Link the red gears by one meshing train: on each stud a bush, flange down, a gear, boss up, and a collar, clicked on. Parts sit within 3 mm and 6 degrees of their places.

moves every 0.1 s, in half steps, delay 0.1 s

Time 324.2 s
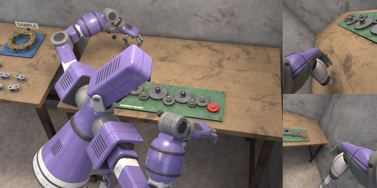C548 R528773430500600500588500547096t515488623i521606624m504606625r487607622e485776370 L463829637502600508401501513042t515481624i524425626m506425625r490460566e380789597

L436504590502478500500
L434502592502478500500
L436504592504478501500
L436504592504478501500
L438512589504480501500
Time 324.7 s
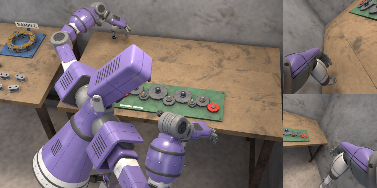C548 R528773430500600500588500547096t515488623i521606624m504606625r487607622e485776370 L446830660500599510400500493042t515481624i524425626m506425625r490460566e379789597

L441522585504480501500
L455538564502484502500
L471546542502490502500
L488536521
L496520509500498502500
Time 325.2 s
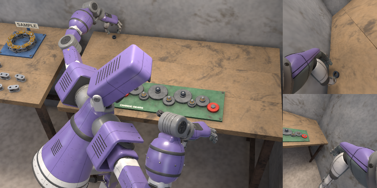C548 R528773430500600500588500547096t515488623i521606624m504606625r487607622e485776370 L434838677498599512402501480042t515481624i524425626m506425625r490460566e388797600

L500508502
hold
hold
hold
hold
L500518498t500494500i500506500m500505500
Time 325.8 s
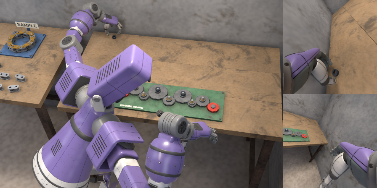C548 R528773430500600500588500547096t515488623i521606624m504606625r487607622e485776370 L434839677498599512402500480042t515481624i524425626m506425625r490460566e389798601

L500536498500498500500t500489500i500512500m500511500
L500534498t500488500i500513500m500512500
L502520500502500500500t500489500m500512500
L502506500502502500500t500497500i500506500m500505500
Lt500498499i500502499m500501499
